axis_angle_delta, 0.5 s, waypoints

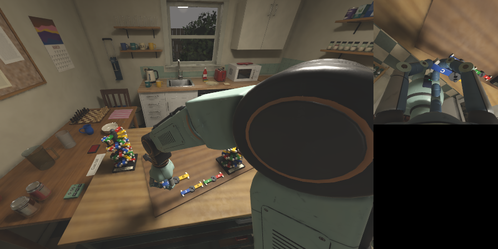R 361 135 1054, 1 1 -100, 0 -100 -1, 14, tips 0 -14 144, 13 7 144, -13 7 144. Base. Head -25 35. Camera 50 173 1573, 75 -35 -57, -42 -91 0

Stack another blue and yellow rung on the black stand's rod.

position: 1.7 -14.9 13.3; rotation: -0.87 0.49 -0.03 0.8; gripper: 0.0; thumb: 0.0 1.8 -1.1; index: -2.5 -1.4 -1.8; middle: 2.4 -1.3 -1.7
base: 0.0 0.0 0.0
head: 0.1 0.0
